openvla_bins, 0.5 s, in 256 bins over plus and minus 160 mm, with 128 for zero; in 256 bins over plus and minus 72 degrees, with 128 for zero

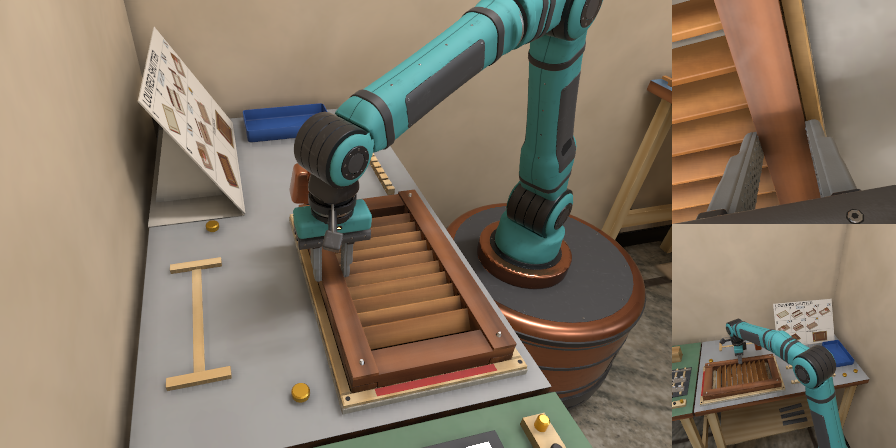R -8 75 788, -2 78 62, -97 13 -20, 35. Camera 607, 2 -78 -62

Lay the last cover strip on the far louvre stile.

128 128 128 128 128 128 116
